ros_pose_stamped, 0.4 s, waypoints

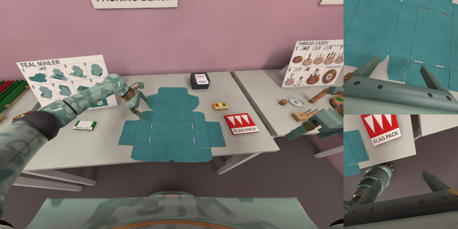R 316 -468 1013, 1 3 -100, 5 -100 -3, 110. L 559 145 865, -1 -53 -85, -100 2 0, 110. Base. Head 0 53. Camera 137 0 1375, 60 0 -80, 0 -100 0
right_pose: {position: {x: 0.3158, y: -0.4679, z: 1.0130}, orientation: {x: -1.000, y: -0.025, z: -0.005, w: 0.014}}
right_gripper: {position: 0.1100}
left_pose: {position: {x: 0.5587, y: 0.1454, z: 0.8650}, orientation: {x: 0.674, y: -0.687, z: 0.191, w: 0.195}}
left_gripper: {position: 0.1100}
base: {forward: 0.0000, left: 0.0000, turn_left: 0.000}
head: {pan: -0.002, tilt: 0.926}

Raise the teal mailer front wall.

right_pose: {position: {x: 0.3190, y: -0.4004, z: 0.9297}, orientation: {x: -0.972, y: -0.214, z: -0.048, w: 0.079}}
left_pose: {position: {x: 0.5585, y: 0.1447, z: 0.8650}, orientation: {x: 0.674, y: -0.686, z: 0.191, w: 0.196}}
base: {forward: 0.0001, left: 0.0001, turn_left: 0.000}
